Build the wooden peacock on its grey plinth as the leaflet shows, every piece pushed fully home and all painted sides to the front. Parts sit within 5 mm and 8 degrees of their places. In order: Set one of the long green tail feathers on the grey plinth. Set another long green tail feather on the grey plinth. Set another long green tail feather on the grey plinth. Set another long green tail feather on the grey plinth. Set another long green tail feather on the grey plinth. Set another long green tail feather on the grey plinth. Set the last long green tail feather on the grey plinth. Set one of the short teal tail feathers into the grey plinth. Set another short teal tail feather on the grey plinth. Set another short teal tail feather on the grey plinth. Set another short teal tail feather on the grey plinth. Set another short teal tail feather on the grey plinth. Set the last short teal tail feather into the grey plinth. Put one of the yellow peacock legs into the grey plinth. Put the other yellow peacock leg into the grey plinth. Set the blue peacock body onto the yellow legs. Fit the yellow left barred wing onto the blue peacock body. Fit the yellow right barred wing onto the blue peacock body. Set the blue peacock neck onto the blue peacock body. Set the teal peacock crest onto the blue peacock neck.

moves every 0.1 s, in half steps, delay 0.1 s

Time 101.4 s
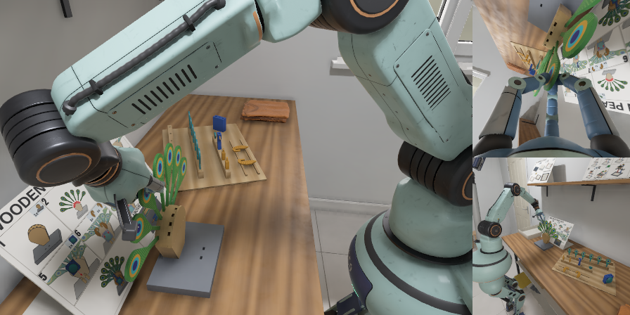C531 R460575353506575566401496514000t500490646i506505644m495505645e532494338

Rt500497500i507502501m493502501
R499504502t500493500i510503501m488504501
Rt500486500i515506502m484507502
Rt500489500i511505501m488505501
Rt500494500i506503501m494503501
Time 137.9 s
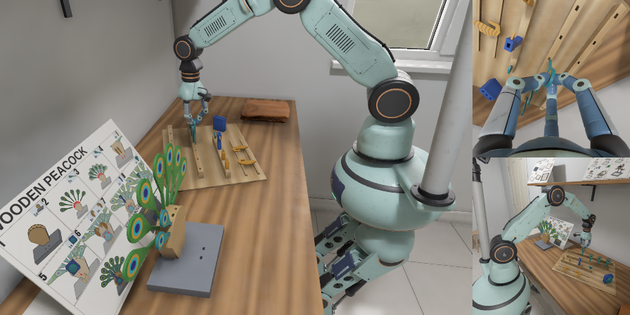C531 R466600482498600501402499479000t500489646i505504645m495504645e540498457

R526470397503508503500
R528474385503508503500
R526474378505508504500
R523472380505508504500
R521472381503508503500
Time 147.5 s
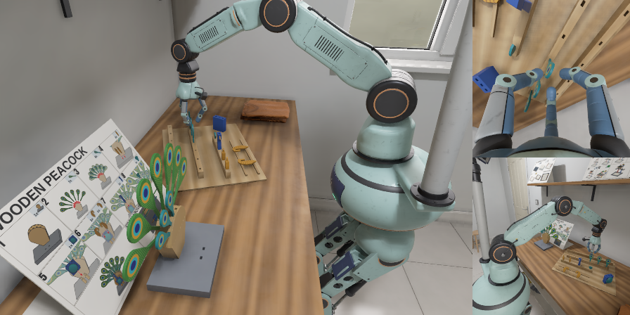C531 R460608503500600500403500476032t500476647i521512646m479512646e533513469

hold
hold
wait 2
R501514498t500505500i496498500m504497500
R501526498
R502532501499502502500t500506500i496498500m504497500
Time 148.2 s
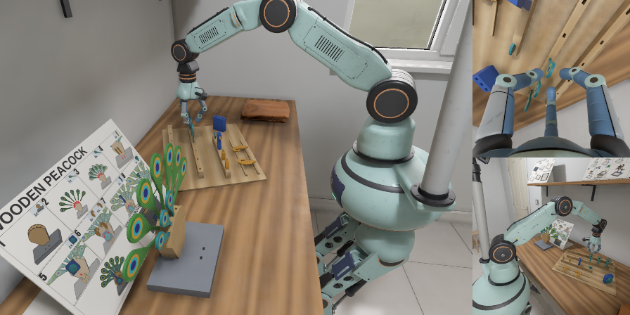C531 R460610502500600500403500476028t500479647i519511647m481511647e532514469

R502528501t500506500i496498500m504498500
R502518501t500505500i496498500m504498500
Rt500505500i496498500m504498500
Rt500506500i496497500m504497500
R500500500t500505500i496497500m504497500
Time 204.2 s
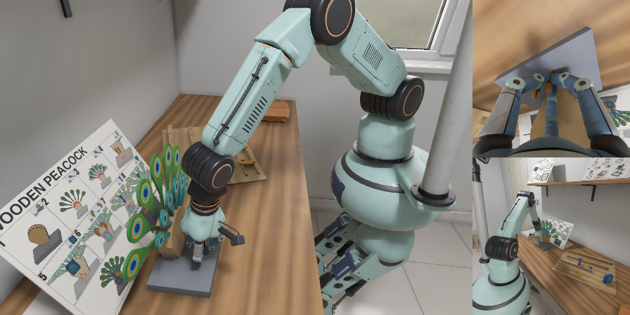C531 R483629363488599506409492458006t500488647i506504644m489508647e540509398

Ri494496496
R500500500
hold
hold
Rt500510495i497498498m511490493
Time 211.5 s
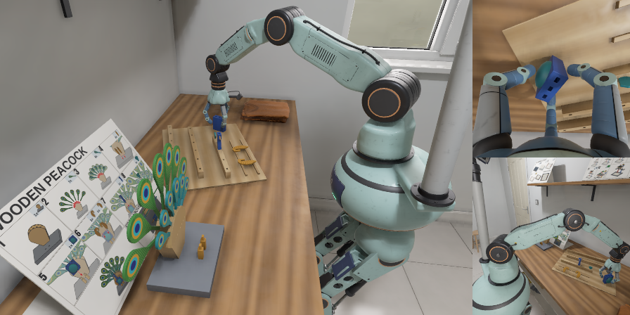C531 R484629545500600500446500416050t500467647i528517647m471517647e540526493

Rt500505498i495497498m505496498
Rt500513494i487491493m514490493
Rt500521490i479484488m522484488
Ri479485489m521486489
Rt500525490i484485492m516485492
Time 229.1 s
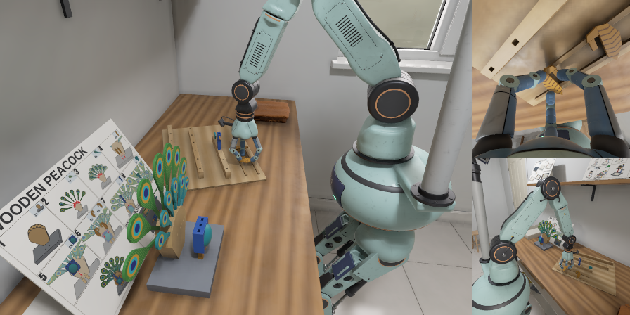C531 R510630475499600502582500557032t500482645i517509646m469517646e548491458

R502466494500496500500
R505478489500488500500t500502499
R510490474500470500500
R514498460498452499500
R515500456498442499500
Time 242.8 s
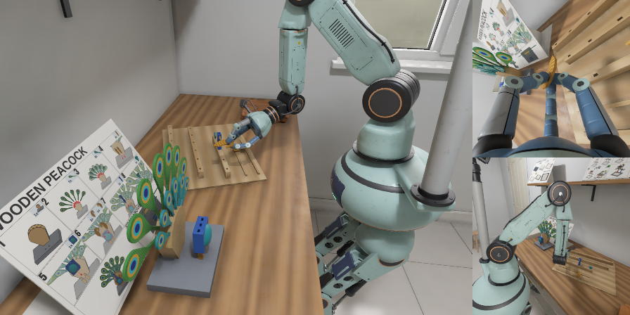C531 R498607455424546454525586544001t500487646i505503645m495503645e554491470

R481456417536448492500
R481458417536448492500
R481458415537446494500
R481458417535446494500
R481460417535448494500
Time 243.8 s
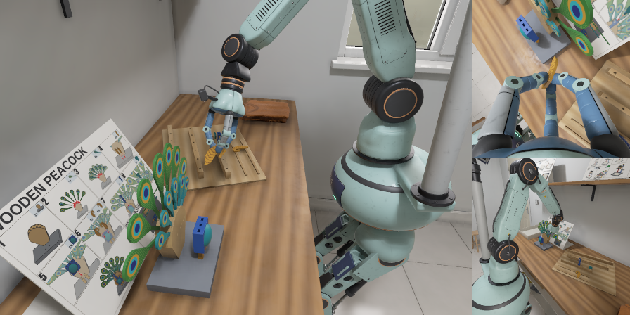C531 R490586409483588457461534585001t500487646i505503645m495503645e567476438

R481466415535448494500
R484468414537448494500
R484468412538448492500
R483468411536448492500
R483470411535448494500
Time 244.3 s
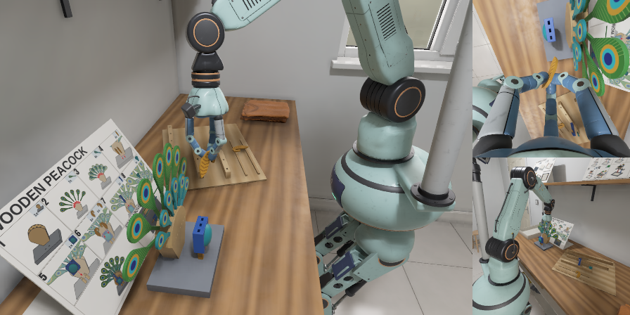C531 R486577386503599488425511565001t500487646i505503645m495503645e557484422

R484488412537448494500
R484512412537450494500
R486554421531456495500
R488590434526460495500
R492614450522468496500
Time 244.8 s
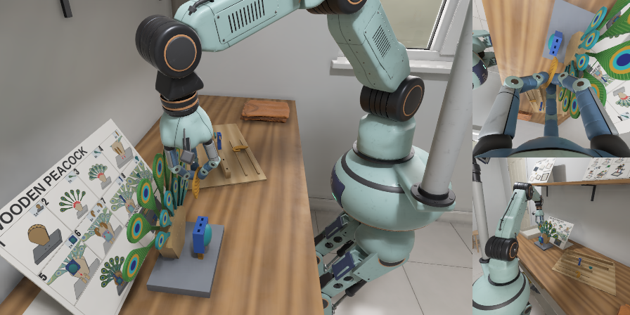C531 R482581364506597523404500527001t500487646i505503645m495503645e545504398

R495618461516476496500
R499594477509486498500
R499560489504492501500
R500528500
R499510502
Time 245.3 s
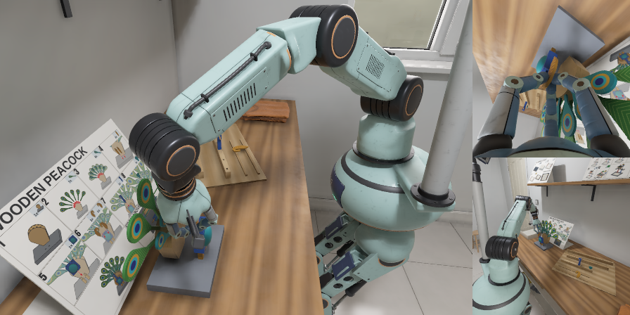C531 R481604357504594534401499512001t500487646i505503645m495503645e541517389

hold
hold
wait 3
R502502501501500498500
R503506503502500499500
R503510505504500499500
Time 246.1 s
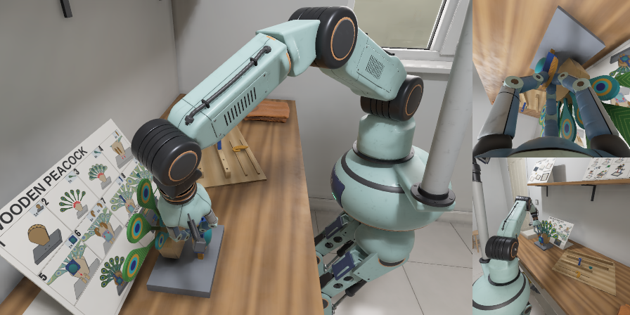C531 R481605357504594534401500512001t500487646i505503645m495503645e540518389

R503510505504500499500
R501508504
R498508506
R498508506
R499508502
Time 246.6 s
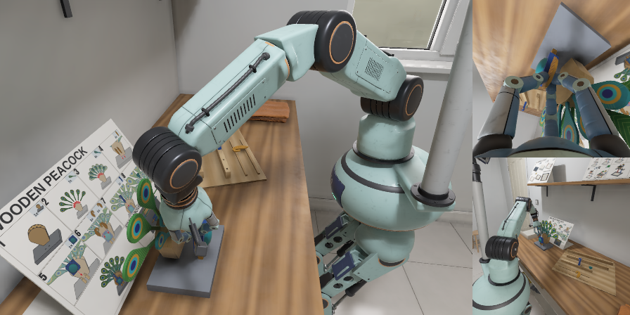C531 R481607359504593537401500512001t500487646i505503645m495503645e540519389

R500508500
R500508500
R500506500
R500504500
hold
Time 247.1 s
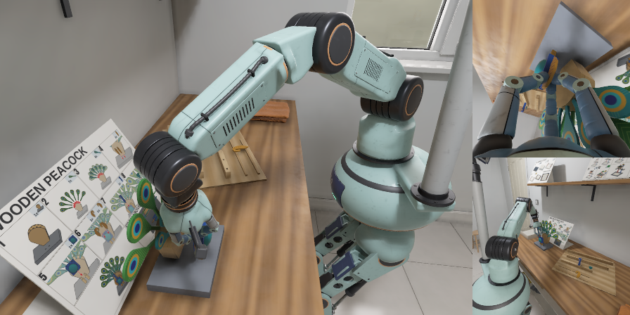C531 R481609359504593537401500512001t500487646i505503645m495503645e540520389

hold
Rt500511495i487492491m513492491
Rt500504498i495497497m505497497
Rt500499500i501501500m499501500
Rt500498500i502501500m498501500
hold
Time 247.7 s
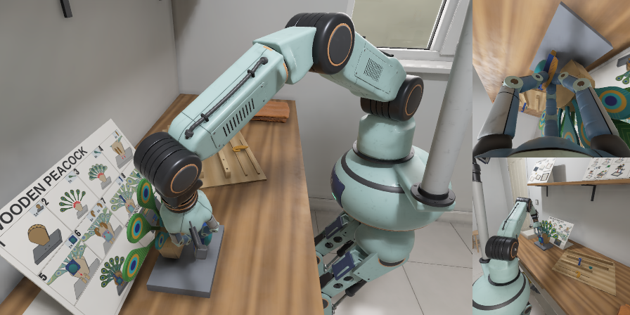C531 R481609359504593536401500512004t500485646i507504646m493504646e540520389

hold
R501498498
R499490496
R500480494
R501474498489500501500
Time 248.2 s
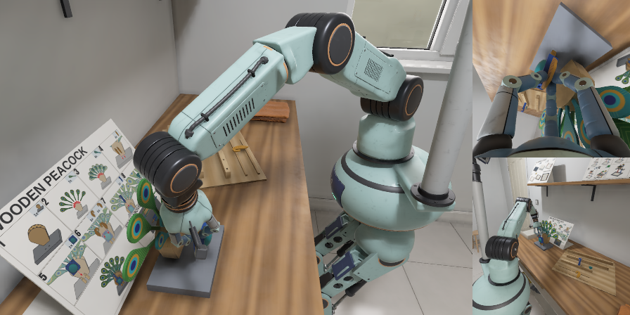C531 R481608359504593537401500512006t500484646i508504645m492504645e540519388

R505474506478500504500t500500499
R508480521463500506500
R512486531454500507500
R510490528460500507500
R507494519474500505500
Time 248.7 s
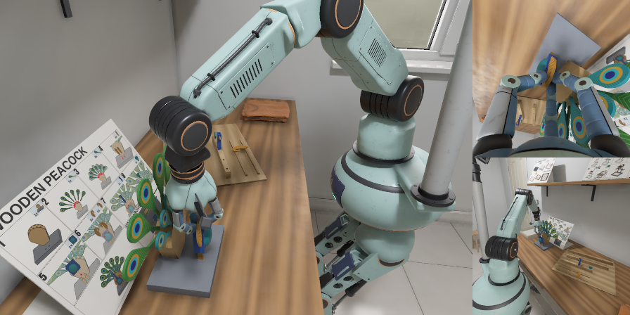C531 R483603362499600509401498511006t500484645i508504645m492504645e546500403

hold
hold
R500500500
hold
Rt500502501i498499501m502499501
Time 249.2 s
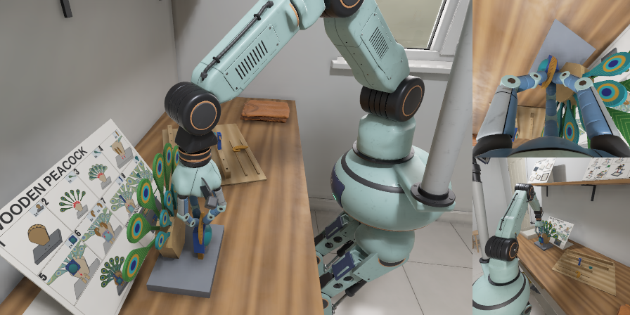C531 R483603363498600501401498511006t500484645i508504645m492504645e546498405

hold
Rt500503501i497499501m503499501
Rt500501500i499500499m501499499
R500500500498500499500t500506497i492495494m509495494
Rt500512494i485491489m516491489
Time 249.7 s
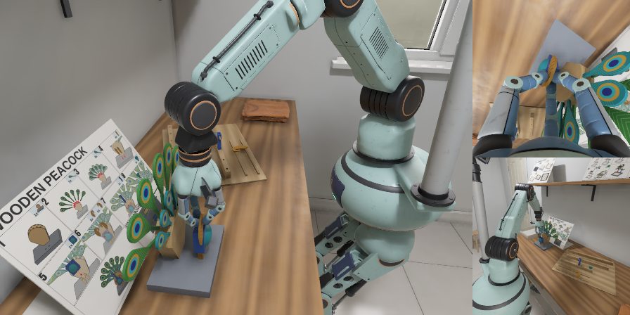C531 R483603363498600501401498511005t500485647i507504647m493504647e546498406

Rt500515492i481489486m519489486
R500504500
R500510500i481490487m519489487
R500512500
R500512500
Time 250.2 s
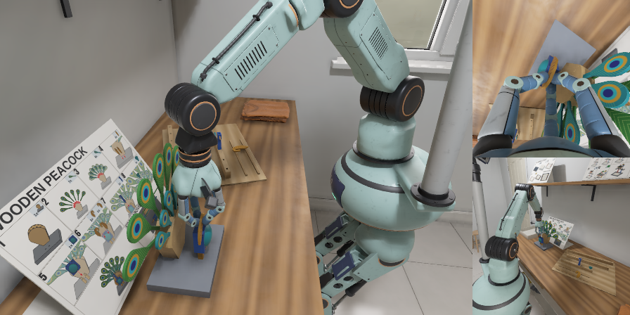C531 R483604363498600500401498511001t500487646i505503645m495503646e546498405

R500512500
R499512502
R499512502
R500514500
R500500500
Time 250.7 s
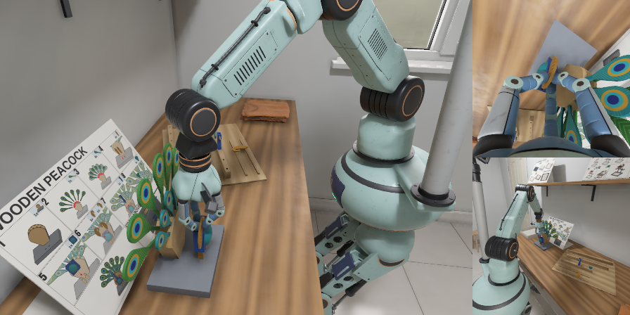C531 R483606363498600500401498511000t500487646i505503645m495503646e545500405

hold
hold
hold
hold
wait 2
R501502502
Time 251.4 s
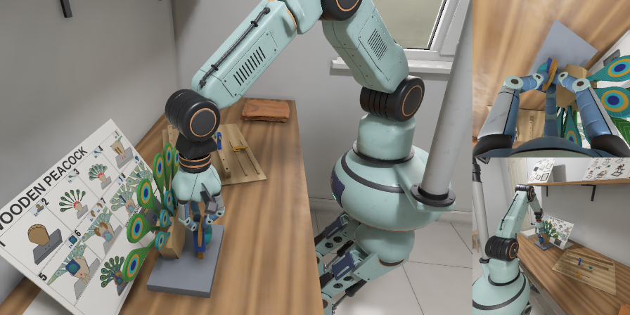C531 R483606363498600500401498511000t500487646i506503645m495502646e545499405

R499506502
R500508500
R500508500
hold
hold
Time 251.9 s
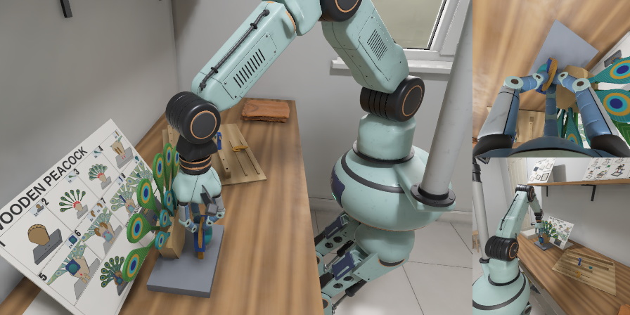C531 R483607363498600500401498511000t500487646i506503645m495502646e545500405

R500500500
R499496496
R498494493504500499500
R497492491511500499500
R494496486518502497500
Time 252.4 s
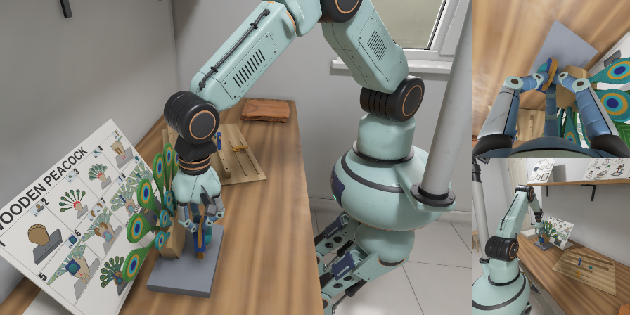C531 R483606362499600504401498511000t500487646i506503645m495502646e545501403

R492500483525502495500
R491502481529502494500
R491502481529502494500
R494502486522500496500
R496502493513500498500
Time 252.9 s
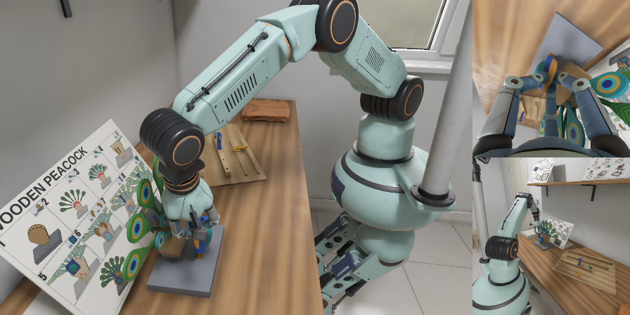C531 R481606358504596527401501513000t500487646i506503645m495502646e541514392

R499500498
hold
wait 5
R499502502
R503506503501498502500
R505508506
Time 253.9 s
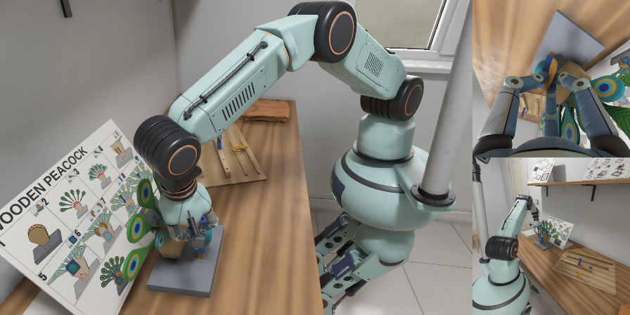C531 R481606358504596529401500513000t500487646i506503645m495502646e541515391

R505508506499498502500
R503508505
R501506504
R499504504
R497504503
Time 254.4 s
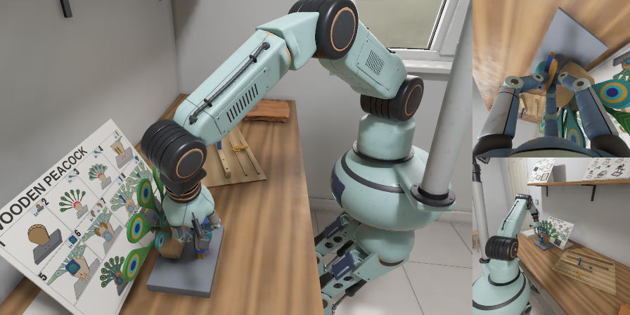C531 R482608359503596529401499512000t500487646i506503645m495502646e541514392

hold
R499504502
hold
R499504502
R500504500
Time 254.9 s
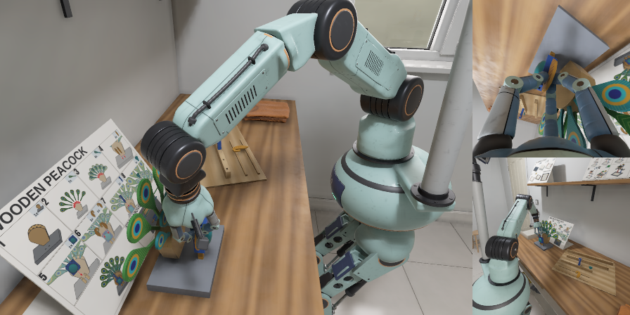C531 R481609360503596529401499512000t500487646i506503645m495502646e541514392

hold
R500506500
R500508500
R500500500
hold
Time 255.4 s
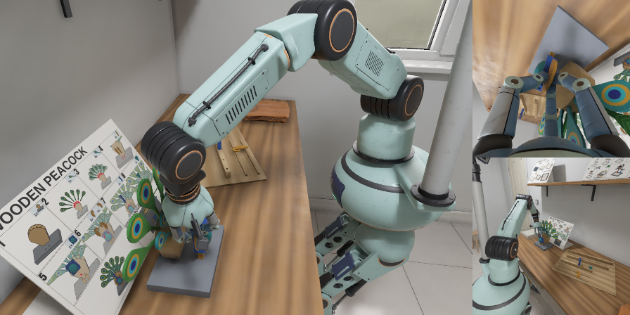C531 R481609360503596529401499512000t500487646i506503645m495502646e541514392

hold
hold
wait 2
Rt500510495i486493491m513493491
Rt500503499i496498498m504498498
Rt500499500i501501500m499501500
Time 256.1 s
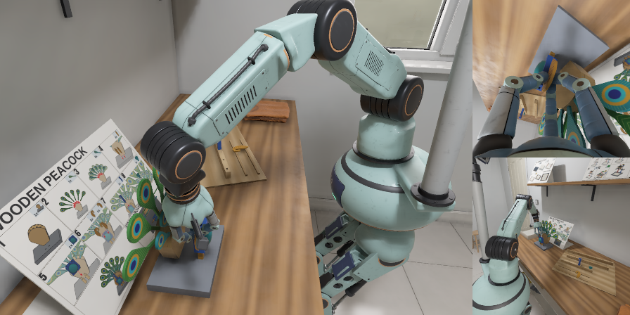C531 R481609360503596529401499512001t500487646i506503646m495502646e541514392

Rt500497500i503502500m497502500
Rt500495500i505503500m495503500
Rt500492500i508505500m491505500
Rt500491500
Ri505503501m494504501
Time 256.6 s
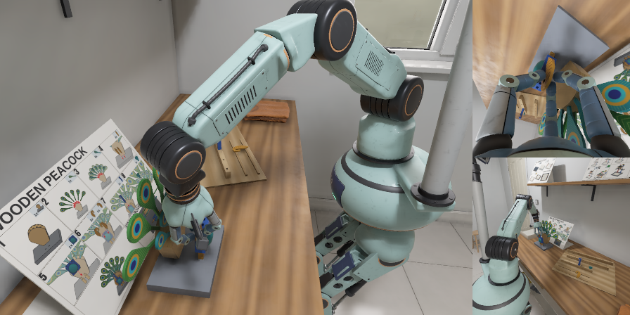C531 R481609360503596529401499512019t500478646i514508646m487507646e541514392

Rt500500501
Rt500505500
Rt500505500i501501500
Rm499500500
hold
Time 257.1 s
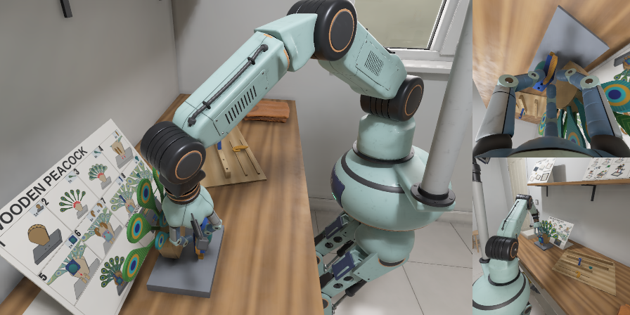C531 R481609360503596529401499512022t500480646i516510647m484509647e541514392

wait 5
R501486496i499499499m501499499
R502474494496500501500t500504499i494496497m507496497
R505474506480498503500t500502500i499499500m501499500
R508484521463496504500t500504498i494497497m506497497
R510490528461498505500t500498501i502501501m498501501
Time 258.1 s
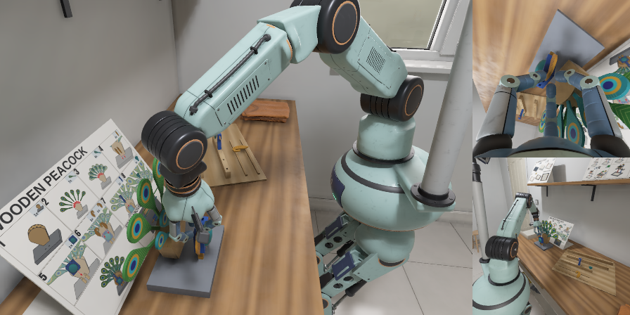C531 R482605360501598520401499511016t500483646i513508645m487507645e543505398

R508496523467498505500t500504498i495497497m506497497
R505500512481498501500t500509496i489494494m511494494
Rt500514493i484491490m516491490
Rt500495503i506504504m494504504
Rt500492504m491506505
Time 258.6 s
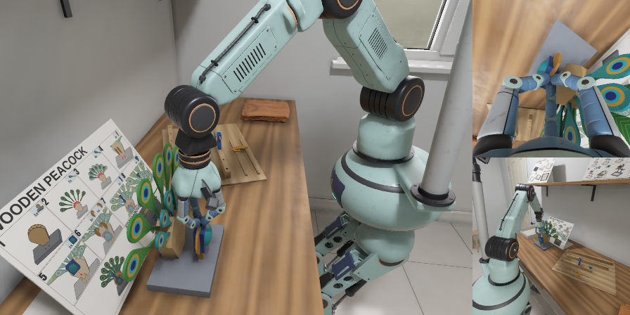C531 R483604363499600500400499509000t500491642i506503641m494502641e546498406

Rt500497504i503503505m497503505
hold
Rt500504500i497498500
Rt500505500i495497500m505497500
Rt500505500m505497500
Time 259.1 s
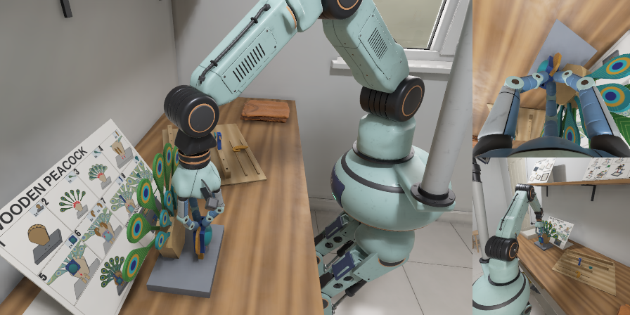C531 R483604364499600500400499509008t500487646i510506647m490506647e546499406

Rt500505500i496497500m505497499
Rt500505500i495497500m504497499
Rt500502500i498499499m502499499
Rt500504498i494497497m507496497
R500504500t500505497i493496496
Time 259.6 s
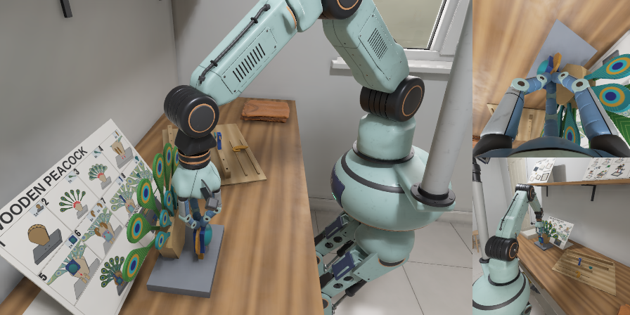C531 R483604364499600500400499509000t500492647i507504648m493504648e546499406

R500508500
R500510500m507496496
R500508500t500504498
R500508500
R500512500i494497497
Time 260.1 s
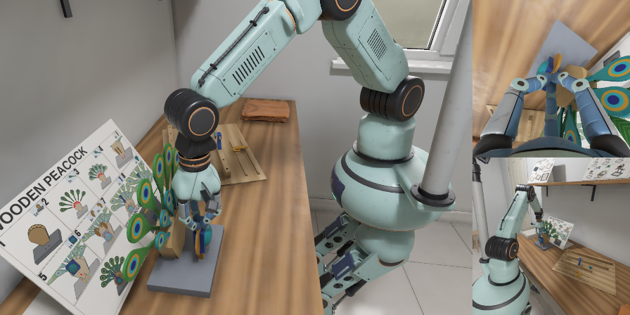C531 R483606363499600500400499509000t500492647i506503647m494503648e545499405

R500500500
Ri495498498
Rm506497496
Ri495497497
hold
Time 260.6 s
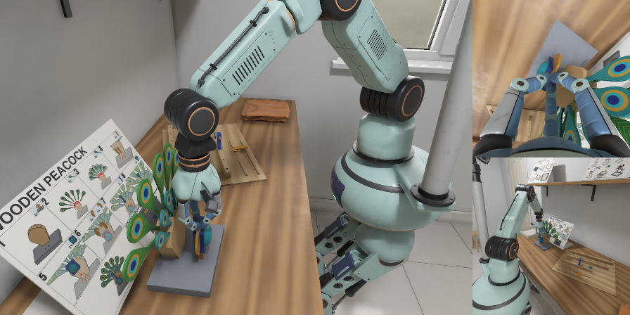C531 R483606363499600500400499509000t500492647i506503647m494503647e545499405

Rm506496497
Rt500504498
R500490500t500500499i499500498m502499498
R500474500t500490500i509505500m492505500
R502458507500498500500t500484500i516510500m483510500
R506450521500496500500t500483500i517510500m483510500
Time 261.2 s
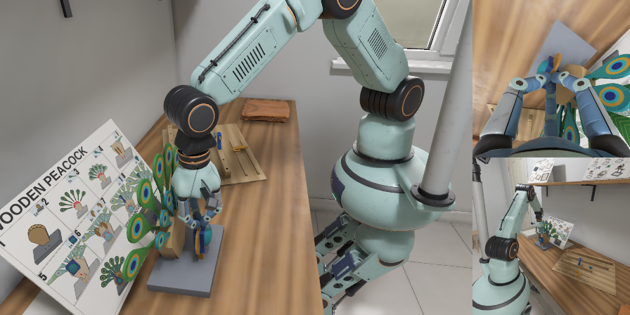C531 R483602364499600500400499509007t500487647i510505646m491505647e547497406

R514466550500488500500
R526492581500478500500i505503500
R531510605500472500500m498501500
R534516617500470500500
R534520623501470498500
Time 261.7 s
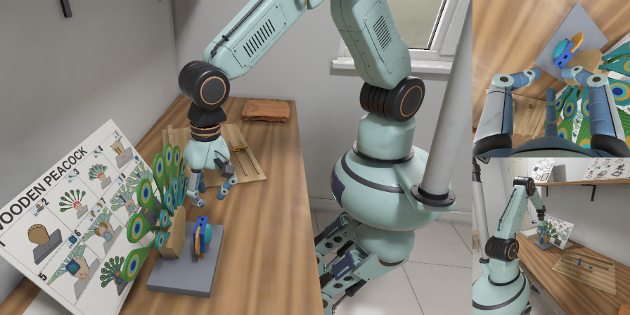C531 R489598383498600500400498492039t500473647i524513646m476513647e554487419

R532522624501470498500
R530522624501468498500
R530520624501468498500
R532520624502468501500
R532522624502468501500
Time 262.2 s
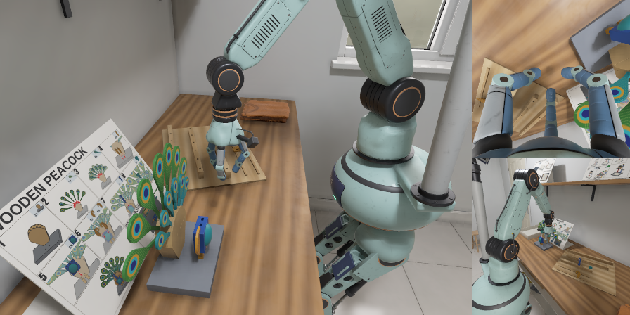C531 R497604417499600499407499463039t500473647i524513646m476513647e559481433

R530522624502468501500
R528520623502468499500
R528520623502468499500
R528522623500470500500
R526522623502470501500
